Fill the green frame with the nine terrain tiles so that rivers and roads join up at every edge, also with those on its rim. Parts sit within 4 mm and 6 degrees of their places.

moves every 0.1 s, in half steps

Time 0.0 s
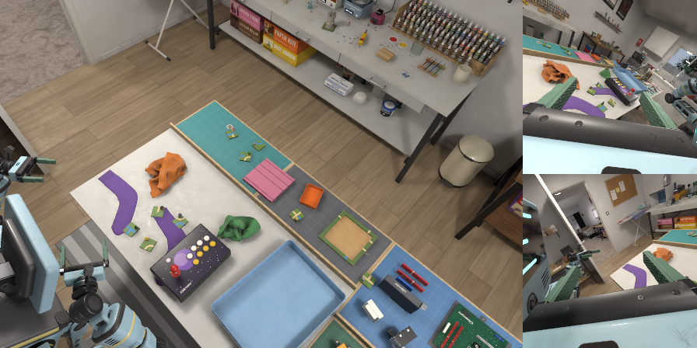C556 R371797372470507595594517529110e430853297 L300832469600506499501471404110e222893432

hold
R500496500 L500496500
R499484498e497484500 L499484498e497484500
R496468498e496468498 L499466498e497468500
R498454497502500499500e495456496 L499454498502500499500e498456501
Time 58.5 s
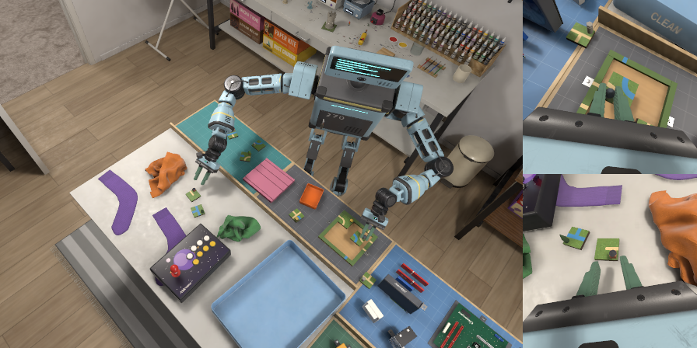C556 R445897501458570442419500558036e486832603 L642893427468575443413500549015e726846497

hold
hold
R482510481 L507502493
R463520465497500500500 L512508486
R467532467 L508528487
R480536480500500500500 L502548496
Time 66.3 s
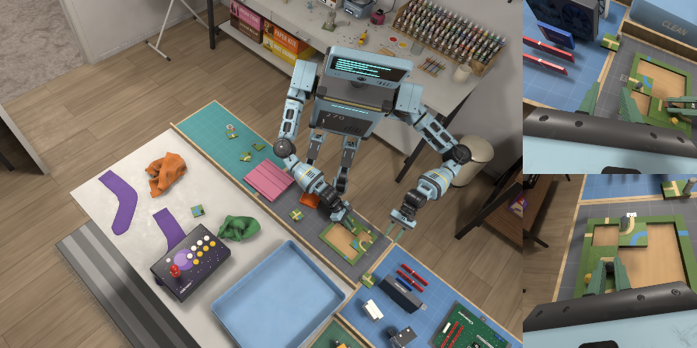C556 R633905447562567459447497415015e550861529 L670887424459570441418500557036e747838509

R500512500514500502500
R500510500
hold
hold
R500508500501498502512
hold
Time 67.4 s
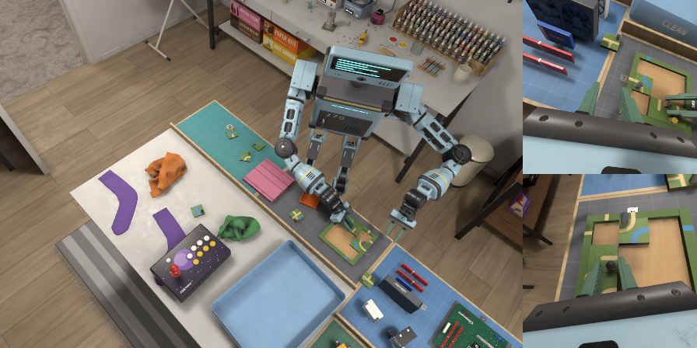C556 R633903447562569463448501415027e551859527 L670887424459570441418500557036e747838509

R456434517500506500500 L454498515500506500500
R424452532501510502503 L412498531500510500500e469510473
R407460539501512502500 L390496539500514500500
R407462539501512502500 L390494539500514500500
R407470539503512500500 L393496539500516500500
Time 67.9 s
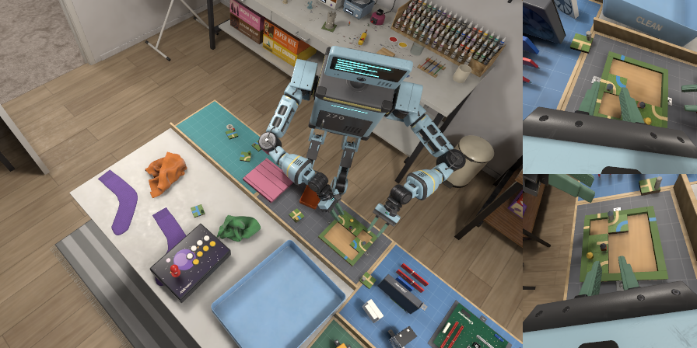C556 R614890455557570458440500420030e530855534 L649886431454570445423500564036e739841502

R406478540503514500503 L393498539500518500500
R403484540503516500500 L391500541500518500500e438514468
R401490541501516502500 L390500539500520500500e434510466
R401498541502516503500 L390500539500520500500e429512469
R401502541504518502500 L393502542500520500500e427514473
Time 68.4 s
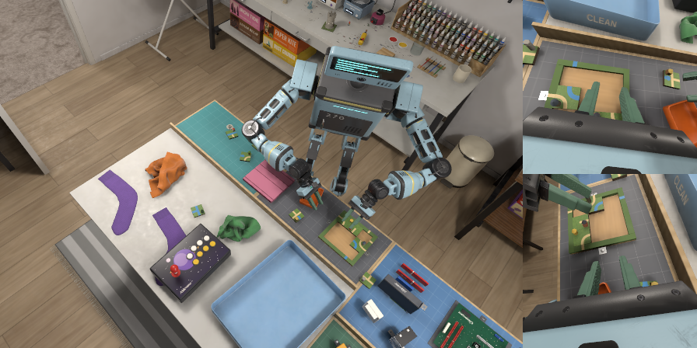C556 R588886466549572451429500429033e509853550 L619887442445570454436500577036e721846494

R402498538503518500500 L393498539498520501500e425510477
R401502541504518502500 L394506541500520500500e420512481
R400500542502518503500 L393512539501518502500e416514486
R401502544501518502500 L395522538501516502500e414516493
R400502542501516502500 L397532539500516500500e413520498
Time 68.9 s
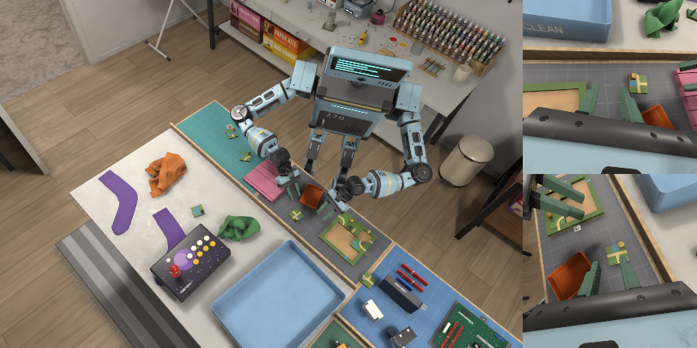C556 R561886478539574445418500442033e495847570 L590889452438570464450500587036e699849489

R401502541504514502500 L402536538500514500500e413520505
R403504542504514502500 L413538533500512500500e421518510
R400504542501514502500 L430530525498508501500e434514510
R401506544501512502500 L460520516500504500500
R409504541503512500500
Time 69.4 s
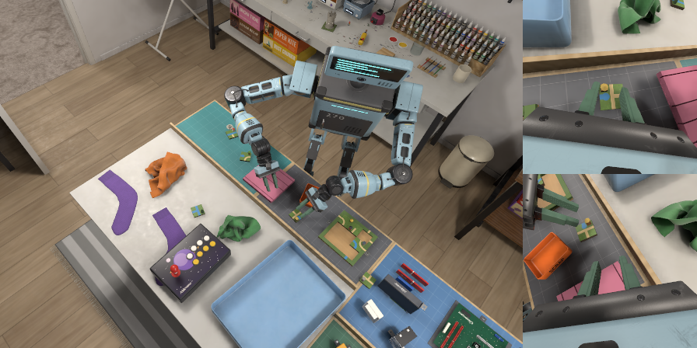C556 R535887489531576442412500453033e487836590 L569897460435570470459500591036e680853491

R444502525
R481502508500502500500
hold
hold
hold
hold
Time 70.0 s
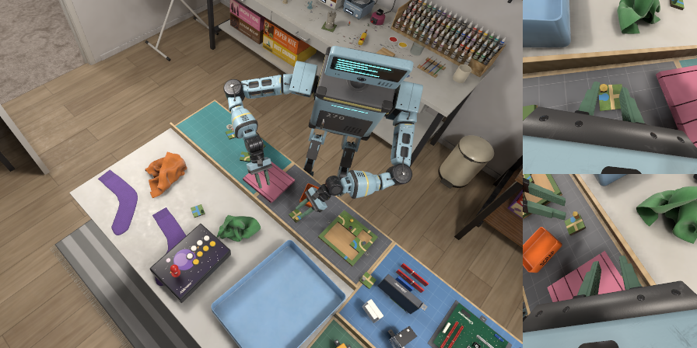C556 R527887492529576442410500456033e486833596 L570897460435570470459500591036e680853491

hold
L502500499
hold
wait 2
L492516486
L485530476498500501500
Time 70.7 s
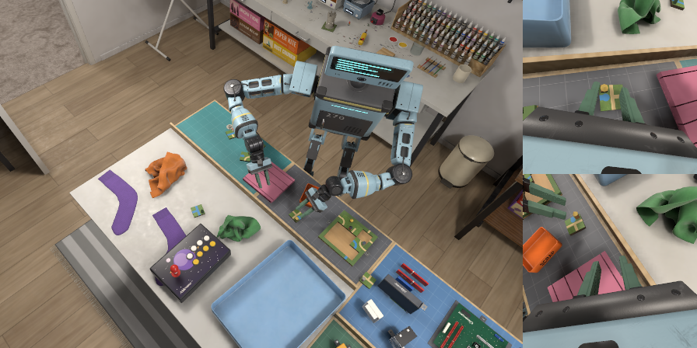C556 R528887492529576442410500456033e486833596 L569898458435570470459500591036e680853491

L485536479
L487532489
L492524496
L494518499
hold
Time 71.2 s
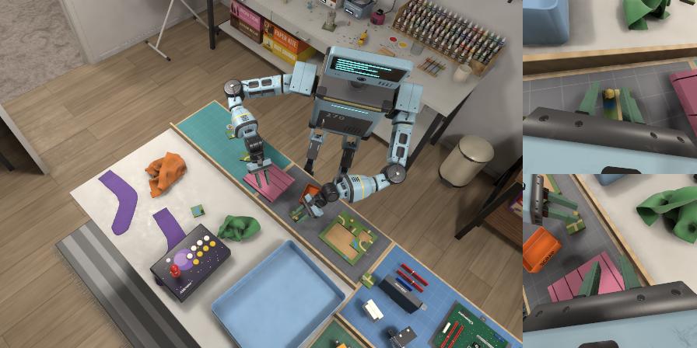C556 R528887492529576442410500456033e486833596 L566906455434569470459500591036e675856493

hold
hold
L500500500500498500464
hold
hold
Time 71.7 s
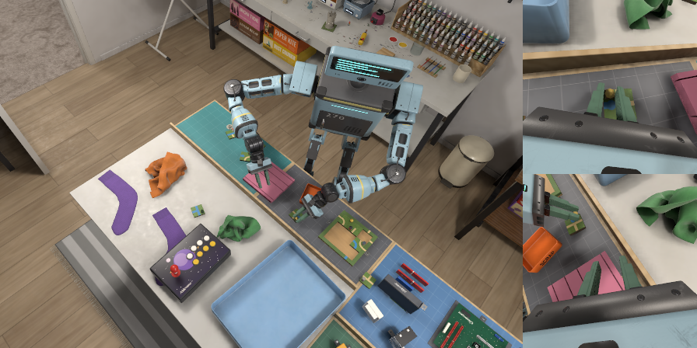C556 R527887492529576442410500456033e486833596 L566906455435569469458500591017e675856494

hold
hold
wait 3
L500484500
L500466500
L499444498
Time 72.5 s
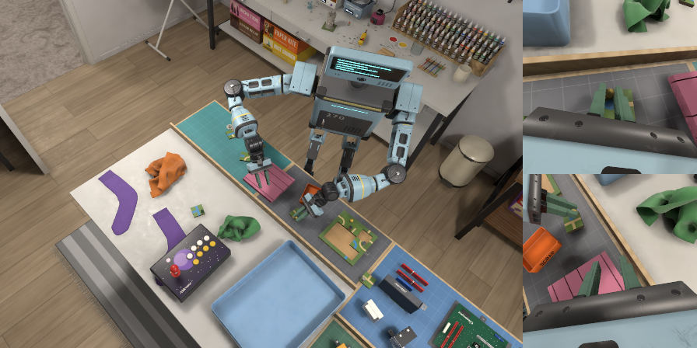C556 R527887492529576442410500456033e486833596 L566903455435569469458500591015e675855493

L507434495
L540442481503498500500
L576460465504496502500e575476481
L597476458505494504500e588480486
L599484456505494504500e589486493
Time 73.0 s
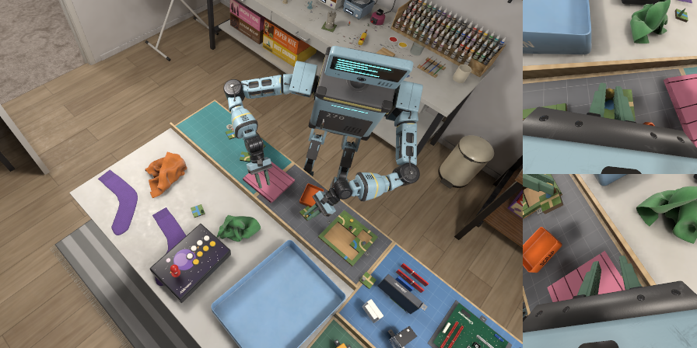C556 R528887492529576442410500456033e486833596 L580890449434569469455498589015e689849488

L597492458505494504500e584490501
L597498458505492504500e581492506
L599500456505492504500e579490510
L599506456505494504500
L596508456505494504500
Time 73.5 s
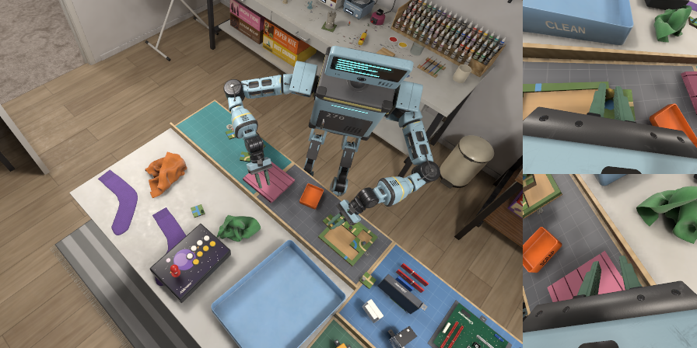C556 R527887492529576442410500456033e486833596 L604889439434568468450493586015e711846490

L595514457504494502500
L585520464502494503500
L570520470502494503500
L540512481
R500500500
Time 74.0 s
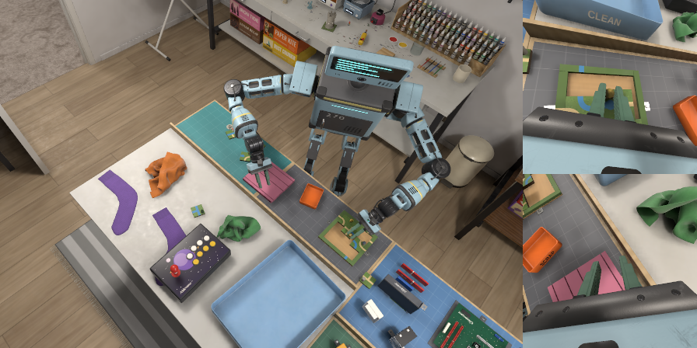C556 R528887492529576442410500456033e486833596 L626893429434567466446488583015e723846495

L500500500
hold
L500500500
L504502495
L506508491501498502500
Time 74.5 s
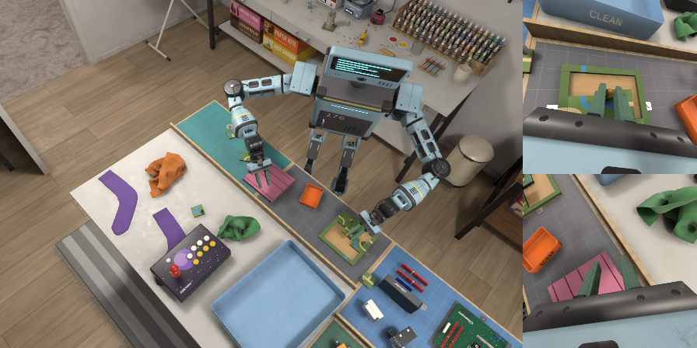C556 R528887492529576442410500456033e486833596 L627893428434567466446488583015e723846495

L503528493
L496548498
L496550501
L500540500
L506522501
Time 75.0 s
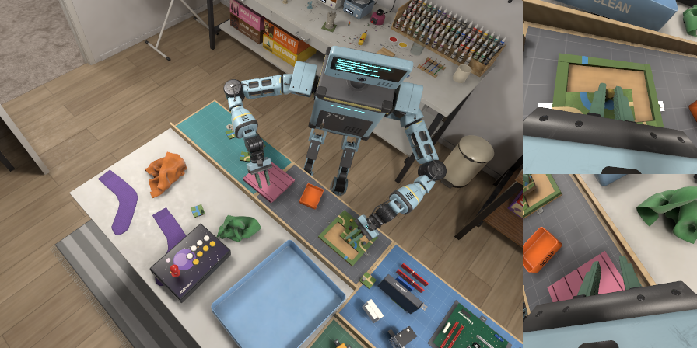C556 R528887492529576442410500456033e486833595 L627904428434567466445488583015e720851496

L511508502
L510500500498500497500
L504500502495500496500e503490498
L498502501493500493500e501490494
L498504501490500490500
